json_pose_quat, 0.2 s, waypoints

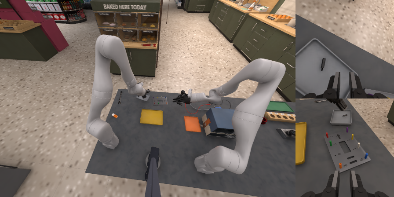R 520 -111 87, 12 81 -57, 99 -15 0, 16. L 548 189 73, 60 -5 -80, 42 -83 38, 14. Camera -86 17 820, 61 14 -78, 22 -98 0
{"right": {"position": [0.520, -0.111, 0.087], "rotation": [0.303, -0.669, -0.579, -0.354], "gripper": 0.016}, "left": {"position": [0.548, 0.189, 0.073], "rotation": [0.118, 0.908, 0.270, 0.297], "gripper": 0.014}}

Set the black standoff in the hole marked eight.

{"left": {"position": [0.549, 0.201, 0.062], "rotation": [0.037, 0.900, 0.240, 0.363]}}
